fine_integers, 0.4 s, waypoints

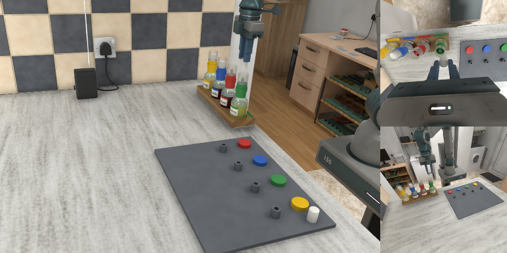R 394 -304 254, 0 0 -100, -1 100 0, 22. Camera 961 712 603, -32 -82 -47, -94 33 6
39388,-30356,25378,223,-31384,61,2240

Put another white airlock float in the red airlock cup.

38546,-38841,25017,205,-31387,136,40
